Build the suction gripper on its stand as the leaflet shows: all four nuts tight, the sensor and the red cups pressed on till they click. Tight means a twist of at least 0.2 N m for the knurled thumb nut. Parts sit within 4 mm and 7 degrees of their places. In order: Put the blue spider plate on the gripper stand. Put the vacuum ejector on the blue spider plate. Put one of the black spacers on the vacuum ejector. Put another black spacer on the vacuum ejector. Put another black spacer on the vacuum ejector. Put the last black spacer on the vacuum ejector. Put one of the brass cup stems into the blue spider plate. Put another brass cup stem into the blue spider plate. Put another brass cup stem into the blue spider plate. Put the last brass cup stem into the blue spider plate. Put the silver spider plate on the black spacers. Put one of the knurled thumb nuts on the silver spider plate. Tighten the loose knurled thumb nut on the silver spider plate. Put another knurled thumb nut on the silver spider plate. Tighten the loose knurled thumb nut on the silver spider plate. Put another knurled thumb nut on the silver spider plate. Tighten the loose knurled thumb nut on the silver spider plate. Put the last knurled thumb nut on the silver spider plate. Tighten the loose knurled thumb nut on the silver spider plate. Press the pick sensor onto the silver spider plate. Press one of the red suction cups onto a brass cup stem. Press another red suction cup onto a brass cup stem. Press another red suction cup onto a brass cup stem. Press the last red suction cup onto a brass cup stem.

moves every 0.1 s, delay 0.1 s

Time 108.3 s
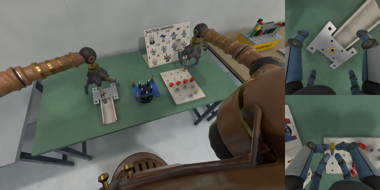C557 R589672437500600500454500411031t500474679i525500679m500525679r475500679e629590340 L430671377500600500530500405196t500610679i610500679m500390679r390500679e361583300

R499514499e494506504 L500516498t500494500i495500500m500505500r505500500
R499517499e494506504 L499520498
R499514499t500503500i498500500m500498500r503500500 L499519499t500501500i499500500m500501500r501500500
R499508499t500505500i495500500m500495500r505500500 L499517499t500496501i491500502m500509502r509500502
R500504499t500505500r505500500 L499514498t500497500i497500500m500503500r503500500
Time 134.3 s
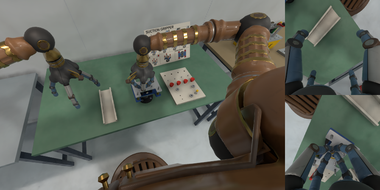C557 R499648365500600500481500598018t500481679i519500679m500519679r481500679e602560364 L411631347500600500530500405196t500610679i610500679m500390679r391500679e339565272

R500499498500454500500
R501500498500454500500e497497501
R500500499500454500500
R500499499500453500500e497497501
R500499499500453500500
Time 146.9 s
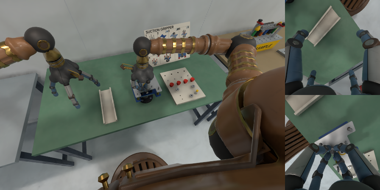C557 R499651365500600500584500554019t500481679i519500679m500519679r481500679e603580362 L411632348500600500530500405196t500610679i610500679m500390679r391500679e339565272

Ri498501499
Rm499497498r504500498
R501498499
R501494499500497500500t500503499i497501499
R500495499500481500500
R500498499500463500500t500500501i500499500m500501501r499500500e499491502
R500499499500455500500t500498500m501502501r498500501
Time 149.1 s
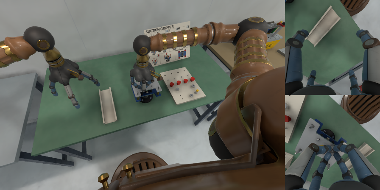C557 R499648365500600500403500476017t500481679i518500678m500518679r481500679e602564364 L411631348500600500530500405196t500610679i610500679m500390679r391500679e339565272

R501500499500454500500
R500499499501454500500e499495501
R500499499501453500500
R500499499500453500500e498495501
R500500499500454500500
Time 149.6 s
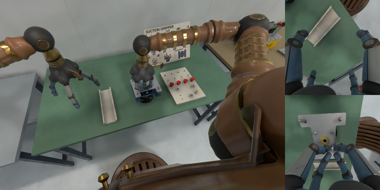C557 R499648365500600500458500409017t500481679i518500678m500518679r481500679e602562364 L411631348500600500530500405196t500610679i610500679m500390679r391500679e339565272

R500500499500454500500e499496501
R501499498500454500500
R501499499501454500500e497494501
R500499499501454500500
R500499499500454500500
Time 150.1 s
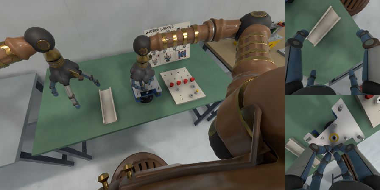C557 R499650365500600500544500410017t500481679i518500678m500518679r481500679e602560364 L411632348500600500530500405196t500610679i610500679m500390679r391500679e339566272

R500500499500453500500
R500500499500457500500e497498501
R500504499500474500500
R500507499500495500500
R501505499500519500500
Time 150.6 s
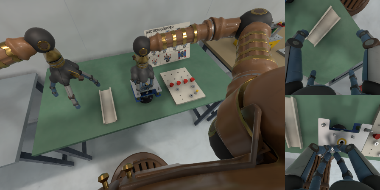C557 R499650365500600500594500466017t500481679i518500678m500518679r481500679e601558365 L411632348500600500530500405196t500610679i610500679m500390679r391500679e339566272

R501504499500538500500i501500501e499508501
R501504499500547500500e500508500
R501504499500548500500e500509501
R501503499500548500500i501501501m499501501e500510500
R501504499500548500500
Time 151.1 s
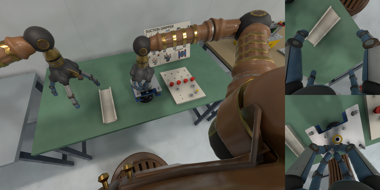C557 R499650366500600500555500417018t500481679i519499679m501518678r481500679e602560365 L411632348500600500530500405196t500610679i610500679m500390679r391500679e339565272

R501503499500548500500e500511501
R500504499500549500500i500502500e500508501
R500504499500549500500i499502500e499508501
R501503499500548500500e501511500
R501503499500548500500t500501500
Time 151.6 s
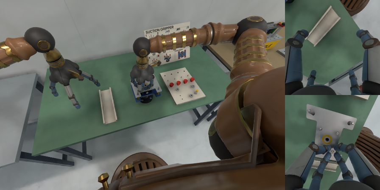C556 R499651366500600500468500405019t500481679i520500679m501520679r481500679e602564365 L411632348500600500530500405196t500610679i610500679m500390679r391500679e339566272

R501503499500548500500m498499500e500511500
R500503499500548500500i498501499r501499500e498508501
R500503499500548500500r501499501
R500503499500548500500m499498500e500511500
R501503499500548501500i497501499
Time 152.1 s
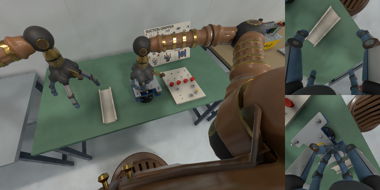C556 R499649366500600501406500467020t500481679i520500679m500520679r481500679e602568364 L411631348500600500530500405196t500610679i610500679m500390679r391500679e339565272

R501503499499548501500r502500500e499510499
R501503499499548500500m499498499r502500499
R500503499500548500500
R500503499500548500500m499497499e500514499
R501503499500548500500t500502499i496501498m499497499
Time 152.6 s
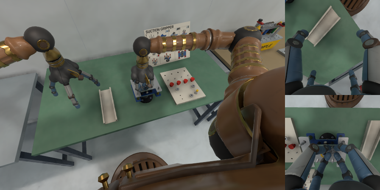C556 R499650365500600501416500554019t500481679i520500680m500520680r481500680e603573364 L411632348500600500530500405196t500610679i610500679m500390679r391500679e339565272

R501503499500548500500e500512499
R500503499500548501500m499497498r502499499
R501503499500549501500e499513498
R501503499499548500500t500501499i497501498r502499498
R500499499499534500500t500495499i503502498m497504498r495498498
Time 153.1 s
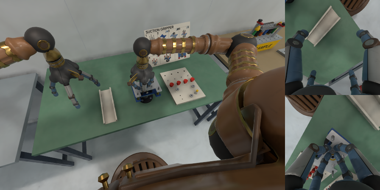C556 R499651365500600501490499600019t500481679i520499679m501520679r481501679e603579363 L411632348500600500530500405196t500610679i610500679m500390679r391500679e339565272

R501494499500514500500t500494499i504503498m496505499r494497499
R501494499501489500500t500494500i505502499m497505499e498492502
R500496499501467500500t500498501i504500501m501504501r497500501e498487503
R500498498500456500500e499490502
R501499499500453500500i501499501
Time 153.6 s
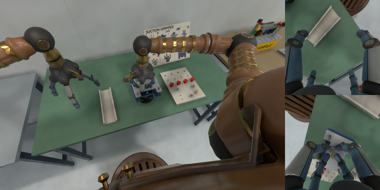C557 R499649365500600501495499600031t500474679i524501677m498525678r475499678e603578363 L411632347500600500530500405196t500610679i610500679m500390679r391500679e339565272

R500500500500463500500i501499501m501500501
R500502499500483500500
R500504499
R501505499
R501506499
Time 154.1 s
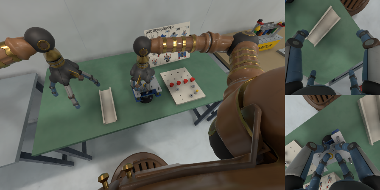C557 R499650365500600500447500585031t500475679i526500679m500525679r475499678e603577363 L411632348500600500530500405196t500610679i610500679m500390679r391500679e339565272

R500505499
R500504499
hold
R500501499t500506500i495500500m500494500r504501501
hold
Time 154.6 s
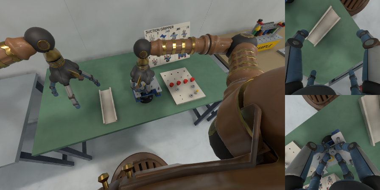C557 R499653365500600500447500585031t500475679i526500679m500525679r475499678e603579362 L411632348500600500530500405196t500610679i610500679m500390679r391500679e339565272

Rt500506500i495500500m500494500r505500500
Rt500502499m500498499
Rt500511493i486500492m500485491r514500492
Rt500520488i474500484m500473483r526500484
Rt500522487i471500481m500470480r528500481
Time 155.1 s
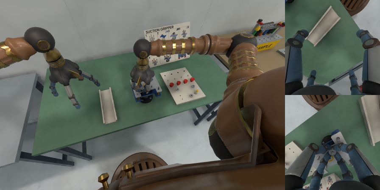C557 R499653365500600500447500585021t500480679i521500679m500521679r479500679e603579363 L411632348500600500530500405196t500610679i610500679m500390679r391500679e339565272

Rt500523486i470500479m500468479r529500480
Ri469501479m499468478r530499480
Rm499467478
Rt500524485i468501478m499467477
R500499499500504500500e497496502
R500499499500512500500e499500501
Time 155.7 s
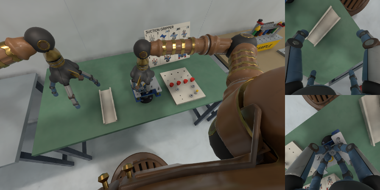C557 R499653365500600500447500585019t500481678i520499678m501519678r481501677e603579362 L411632348500600500530500405196t500610679i610500679m500390679r391500679e339565272

R500498499500516500500
R500498499500517500500
R500499499500517500500
R500499499500516500500i468503478m497467477r530496479
R500498499500515500500
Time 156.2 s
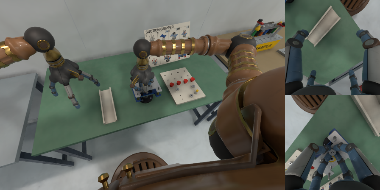C557 R499653365500600500472500596019t500481678i520498678m502519678r481502677e603580362 L411632348500600500530500405196t500610679i610500679m500390679r391500679e339565272

R500498499501515500500i468505478r530495480e498500501
R500498499501514500500
R500498499500513500500i468507478m493467478r529493480
R500498499500513500500
R500498499500513500500i468508478m492467478r529491481
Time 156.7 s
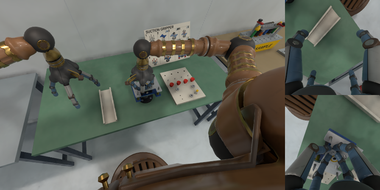C557 R499653365500600500499500600018t500481678i519497678m504519678r482503677e603582362 L411632348500600500530500405196t500610679i610500679m500390679r391500679e339565272

R500498499500512500500
R500498499500511500500i468510478m491468478r529490481
R500498499500511500500
R500498499501510500500
R500498499501510500500t501523485i469511478m490468478r529490481e499500501
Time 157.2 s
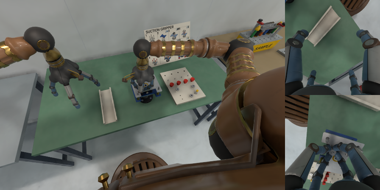C557 R499653365500600500520500598018t500481678i519497678m504519678r481503677e603584362 L411632348500600500530500405196t500610679i610500679m500390679r391500679e339565272

R500499499500510500500
R500499499500507500500
Rt501523485i469511478m489467477r529489480
hold
hold
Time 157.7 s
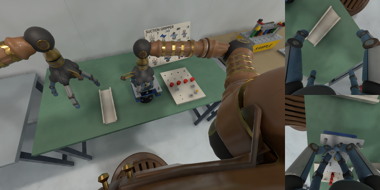C557 R499653365500600500532500595018t500481678i519498677m503519678r481502677e603584362 L411632348500600500530500405196t500610679i610500679m500390679r391500679e339565272

Rt500513493i483504490m496482490r516496491
Rt500501500i500498500m501500500r500501500
R501499499t500499500i501498500m501501500r500501500
Rt500498500i501499500m500501500r499500500
Rt500498499i501500499m499501499r499500499
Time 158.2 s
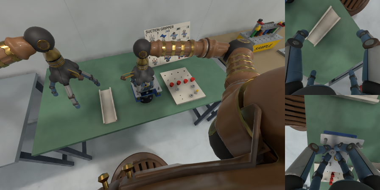C557 R499653365500600500533500595022t500480679i521499678m504521679r479502678e603584362 L411632348500600500530500405196t500610679i610500679m500390679r391500679e339565272

Rt500498499i502500499m499502499r498500499
R500499499r498500499
Rr498500500
Rt500499500i501501501m499502501r499499501
Ri501501501m498502501r498498501
Rt500498501i501501501m497502501
Rr499499501
hold
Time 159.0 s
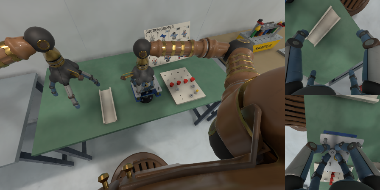C557 R499653365500600500533500594029t500476678i524499678m501524678r476501678e603584362 L411632348500600500530500405196t500610679i610500679m500390679r391500679e339565272

R500493499t500498500i502501500m500502500r498500500
R500483499m500502500r498500500
R502471499e500483503
R503460499e502478503
R509458499500496500500e506477500
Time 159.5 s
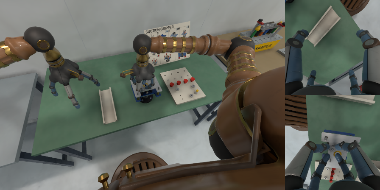C557 R499646365500600500533500594033t500473679i526500678m500526679r474500679e603580362 L411632347500600500530500405196t500610679i610500679m500390679r391500679e339565272

R518465500500489500500e516479494
R526476501500478500500e520486489
R530488501499467499500e523496486
R532499502499462499500e525503483
R533506503500462500500e528505479
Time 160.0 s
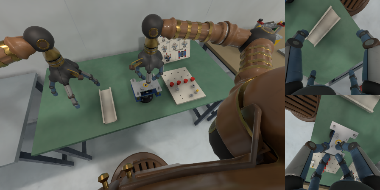C557 R510630366500600500501500600034t500473679i526500679m500527679r473500679e613571358 L411631348500600500530500405196t500610679i610500679m500390679r391500679e339565272

R535509502500463500500e530507476
R536510501500463499500e527506476
R536511501501463499500e528505474
R536511502501463499500
R536511502500462499500e525502473
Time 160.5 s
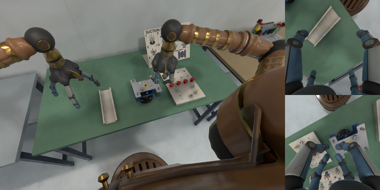C557 R529635368499600500434499575034t500473679i526500679m500527679r473500679e630575343 L411632348500600500530500405196t500610679i610500679m500390679r391500679e339566272

R536510502500463499500e525483473
R535510501500464499500e523479474
R534510501500465499500e521490474
R534510502501465500500e519498472
R535509502501464500500
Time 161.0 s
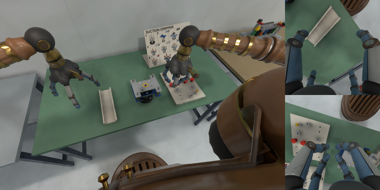C556 R549641369500600500401500514034t500473679i526500679m500527679r473500679e644570327 L411632348500600500530500405196t500610679i610500679m500390679r391500679e339565272

R535509501500464499500
R534511501500465499500
R534510502501465499500e512493476
R534510501501464499500e511475479
R534511501501464500500e507465483
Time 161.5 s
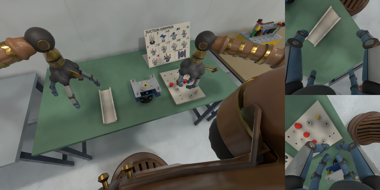C557 R568649371499600500414499448034t500473679i526500679m500527679r473500679e653570311 L410633348500600500530500405196t500610679i610500679m500390679r391500679e338566272

R532512501500463500500e504466487
R530515501501465500500e500467492
R526522501501470500500e501484493
R520526501501479500500e501504497
R513534500
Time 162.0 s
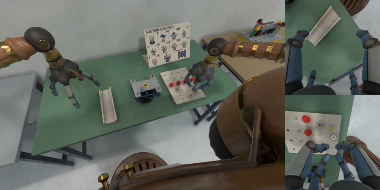C556 R585657373499600500465500406034t500473679i526500679m500527679r473500679e656553303 L410632348500600500530500405196t500610679i610500679m500390679r391500679e339565272

R506533499501498499500
R502526499
R499515499
R498505498
R499500498500500500500
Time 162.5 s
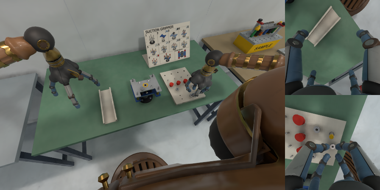C557 R589673373500600500473500404034t500473679i526500679m500527679r473500679e656562303 L410632348500600500530500405196t500610679i610500679m500390679r391500679e338565272

hold
hold
R499509498
R499519498
R499521498
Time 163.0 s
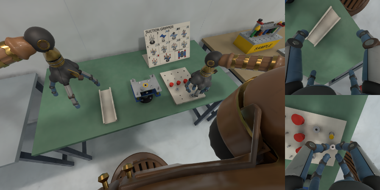C556 R589675373500600500473500404034t500473679i526500679m500527679r473500679e656564303 L410632348500600500530500405196t500610679i610500679m500390679r391500679e338565272

R499518498t500503500i498500500m500498500r502500500
R500512499t500505500i496500500m500496500r505500500
R500505499t500505500i496500500m500495500
Rt500504500i495500500m500495500r505500500
Rt500506497i492500496m500492496r508500496
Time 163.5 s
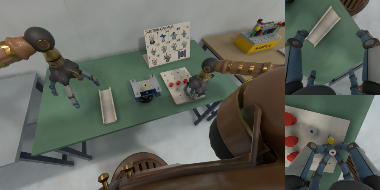C557 R589683372500600500473500404026t500478679i523500679m500524679r477500679e656570304 L410632348500600500530500405196t500610679i610500679m500390679r391500679e338565272

R499499499t500511493i483500490m500483490r518500490
R499498499t500506496i492500495m499491494r509500494
R499489499i492500496m499491495r509500495e500491502
R500477499t500509495i487500493m499486492r514500492e500484501
R499465499t500511494i484500491m500483491r517500490e501478499 Le500500501
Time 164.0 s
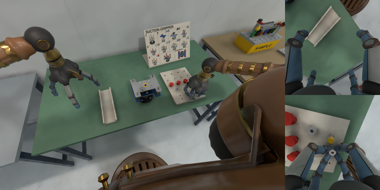C557 R589682372500600500473500404020t500480677i520500677m500520677r480500677e656568304 L410632348500600500530500405196t500610679i610500679m500390679r391500679e338565272

R497457499t500512494i483500491r518500490e500473499
R490454499t500513493i482500489m499481489r519500489e497473504
R482455499500499500500t500515492i479500487m499478487r522500487e495475508
R472461501500495500500t500516490i477500485m499476485r524500485e491479517
R463467502499490500500t500517490i476500485m500475485r525500484e487484527
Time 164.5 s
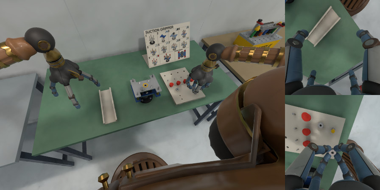C556 R585660373500600501473501404019t500481677i519500677m500520677r480500677e656554304 L410632348500600500530500405196t500610679i610500679m500390679r391500679e338566272

R456475502499488500500t500516490i477500486m500476485r525500485e483488534
R453480502500489500500e481493537
R452483502500489500500m499476485e477496540
R452484502499489501500t500511494i484500491m499483490r517500490e475495540
R452485502500489501500t500510494i485500492m499484491r517500491e474497538
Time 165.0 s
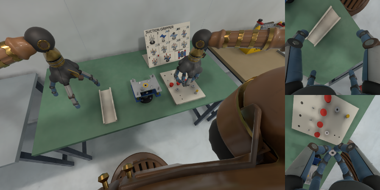C557 R562646374501600501494501400019t500481677i519500676m501520677r480500677e647547321 L410632348500600500530500405196t500610679i610500679m500390679r391500679e339565272

R452484502500489500500e472496538
R452484501500489500500t500511494e469498538
R451484502500490501500e467496536
R452485502500490501500e464496535
R452485502500489500500e463497534
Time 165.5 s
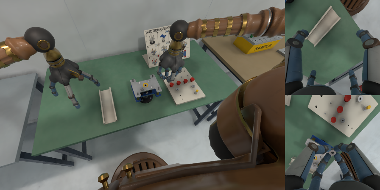C557 R535638376500600500514500401019t500481677i519500677m500520677r480500677e631544341 L411632348500600500530500405196t500610679i610500679m500390679r391500679e339565272

R453484502500489500500e461497532
R452484502500490501500e460497529
R452486501500489501500e457500528
R453491502500489500500e459501526
R460506502501491500500
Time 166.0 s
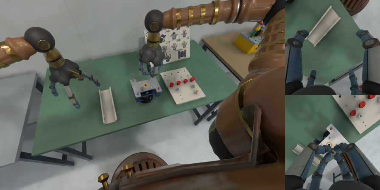C557 R509630378500600500535500406019t500481677i519500677m500520677r480500677e609541357 L411632348500600500530500405196t500610679i610500679m500390679r391500679e339565272

R470521501501493501500i484500491m499483491r518500490
R484531500t500514492i481500489m499480489r521500488
R495535499t500516491i478500487m499478487r524500486e492521507
R500529499t500516490i477500486m499476485r525500484
R501520499r524500485
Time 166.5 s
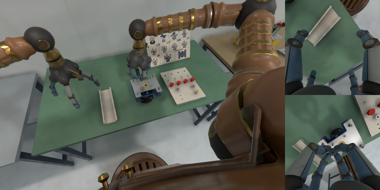C557 R495642378500600500544500410019t500481677i519500677m500520677r480500677e596549366 L411632347500600500530500405196t500610679i610500679m500390679r391500679e339565272

R501510498t500516491i478500487m499477486
hold
hold
hold
R501500500
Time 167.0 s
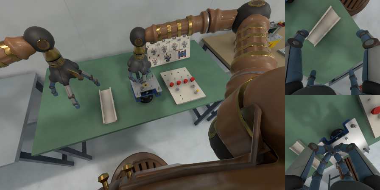C557 R495647378500600500544500410019t500481677i519500677m500520677r480500677e596553366 L411632347500600500530500405196t500610679i610500679m500390679r391500679e339565272

hold
R501501499t500515491i479500488m500478487r523500486
R500503499
R500504499
R500504499
